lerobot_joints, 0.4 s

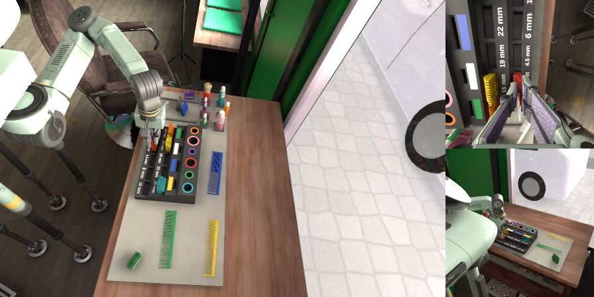R joints -85 107 69 134 63 93 37, 533 69 81, 0 0 -100, -100 -1 0, 6. Torso joints 608. Base. Camera 683 -438 798, 11 57 -81, 99 4 16
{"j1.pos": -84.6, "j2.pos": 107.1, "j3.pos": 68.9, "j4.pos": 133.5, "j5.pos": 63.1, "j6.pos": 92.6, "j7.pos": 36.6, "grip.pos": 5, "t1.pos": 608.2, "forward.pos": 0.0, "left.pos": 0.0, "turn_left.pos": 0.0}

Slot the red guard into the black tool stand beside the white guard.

{"j1.pos": -84.4, "j2.pos": 106.9, "j3.pos": 69.8, "j4.pos": 133.6, "j5.pos": 63.6, "j6.pos": 92.4, "j7.pos": 36.6, "grip.pos": 5, "t1.pos": 608.2, "forward.pos": -0.1, "left.pos": 0.2, "turn_left.pos": 0.0}
